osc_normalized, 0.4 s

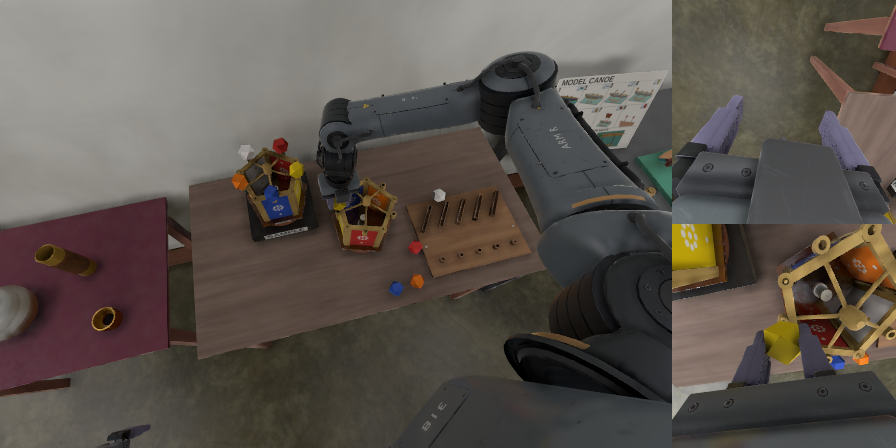R 475 -309 233, 0 0 -100, -50 -87 0, 35. L 341 399 196, 1 0 -100, 82 -58 0, 94. Base. Camera 203 -41 956, 29 -28 -92, -69 -72 0

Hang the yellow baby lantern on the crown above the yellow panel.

[-0.001, 0.004, -0.024, -0.001, 0.001, 0.015, 0.28, 0.000, 0.000, 0.000, 0.000, 0.000, 0.000, -1.00, 0.000, 0.000, 0.000]
